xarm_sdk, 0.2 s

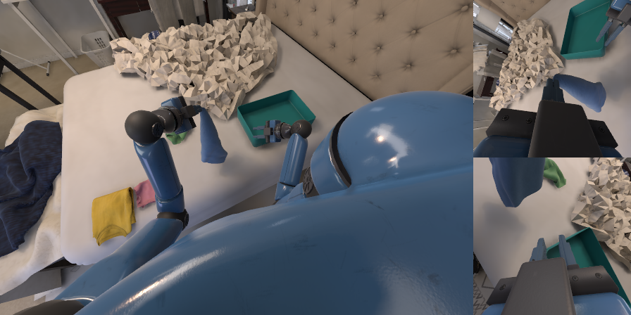R 465 -330 189, 67 42 -62, 74 -34 58, 28. L 512 -89 408, 56 -63 -54, -70 -2 -71, 1. Base. Camera 88 -29 809, 42 -22 -88, -45 -89 0
right.set_servo_cartesian([465.4, -329.9, 189.3, 137.0, -32.4, 92.2])
right.set_gripper_position(253)
left.set_servo_cartesian([511.8, -89.1, 407.8, -127.0, -27.1, -119.5])
left.set_gripper_position(5)
base.move(0.0, 0.0, 0.0)

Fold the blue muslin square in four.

right.set_servo_cartesian([465.4, -330.0, 189.3, 137.0, -32.4, 92.2])
left.set_servo_cartesian([511.1, -102.3, 407.5, -127.0, -26.4, -124.2])
left.set_gripper_position(0)
base.move(0.0, -0.1, 0.0)
